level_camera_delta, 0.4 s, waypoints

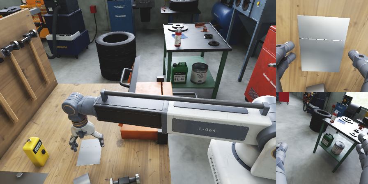R 757 477 902, -55 21 81, 74 -34 58, 126, tips 0 -75 146, 12 74 147, -12 74 147. L -252 650 485, 0 100 0, 100 0 7, 100, tips 0 59 145, 12 -58 147, -12 -58 147. Camera 685, -3 60 80, 100 5 0

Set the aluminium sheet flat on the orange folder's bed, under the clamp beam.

R500500500500500500500 L499524499500500500499t500500500i500500500m500500500
